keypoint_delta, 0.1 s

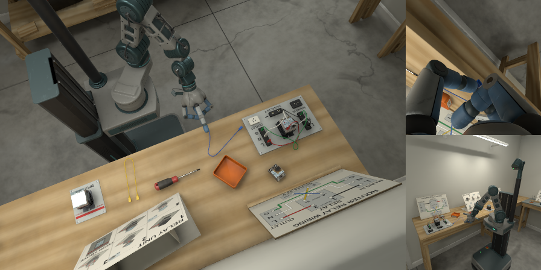R -96 1117 535, 19 84 -51, 93 0 36, 0, tips 0 -5 137, -23 0 98, 0 12 131, -126 0 136. Base. Camera 1996, -7 92 38, 100 7 0

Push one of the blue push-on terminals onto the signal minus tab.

R496530523507478472515478475t500502497i500500501m500498498r500500500 B500500500
